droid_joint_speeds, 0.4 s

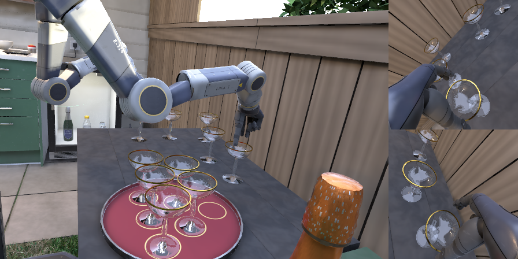R joints 7 45 -20 56 35 -68 -36, 638 -97 874, 0 1 -100, 73 68 0, 96, tips 15 -12 123, 24 106 124, 6 107 125, -10 40 66, -22 39 59. L joints 33 1 0 112 26 -87 -42, 401 306 874, 0 0 -100, -97 25 0, 96, tips 15 12 123, 24 -105 124, 7 -106 126, -10 -40 66, -22 -39 60. Torso joints 625. Base. Camera 137 -791 1141, 41 86 -30, 91 -39 13

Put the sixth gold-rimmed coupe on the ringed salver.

[0.00, -0.02, 0.00, -0.04, 0.00, 0.05, -0.03, 0.00, 0.000, 0.000, 0.000, 0.000, 0.000, 0.000, 0.000, 0.000, 0.000, 0.000, 0.000, 0.000, 0.000, 0.000, 0.000, 0.00, 0.00, 0.00, 0.00, 0.00, 0.00, 0.00, 0.01, 0.000, 0.000, 0.000, 0.000, 0.000, 0.000, 0.000, 0.000, 0.000, 0.000, 0.000, 0.000, 0.000, 0.000, 0.000, 0.000, 0.000, 0.000, 0.000]
